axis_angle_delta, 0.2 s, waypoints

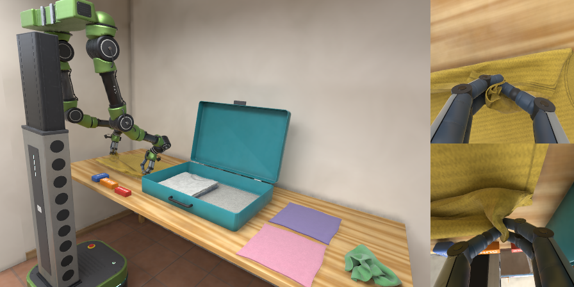R 367 -178 59, -48 0 -88, 0 -100 0, 0, tips 0 -7 141, 12 7 144, -12 7 144. L 412 253 96, -30 0 -95, 33 94 -10, 0, tips 0 4 141, 12 -7 144, -12 -8 144. Base. Camera -642 -1402 636, 81 54 -23, 57 -82 6

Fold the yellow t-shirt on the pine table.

right position: -1.4 -0.3 0.5; rotation: 0.07 -1.00 0.00 1.9; thumb: 0.0 2.1 -1.2; index: 0.0 -1.7 -0.8; middle: 0.0 -1.8 -0.9
left position: -2.3 -0.1 1.6; rotation: 0.21 -0.64 0.74 6.1; thumb: 0.0 -2.0 -1.2; index: 0.0 1.9 -1.0; middle: 0.0 2.0 -1.0
base: 0.0 0.0 0.0
